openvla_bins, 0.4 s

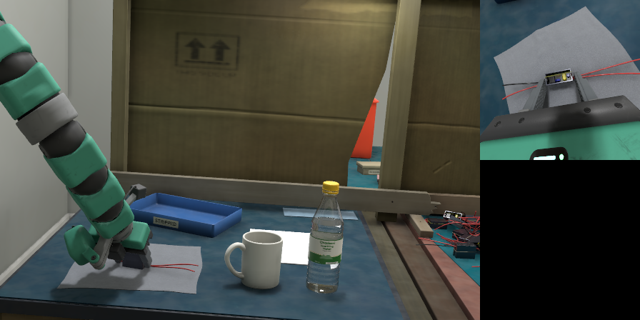R -219 202 1350, 12 59 80, 97 11 -23, 54. Camera 512, 6 -98 -21

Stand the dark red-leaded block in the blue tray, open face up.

129 127 129 105 125 134 125
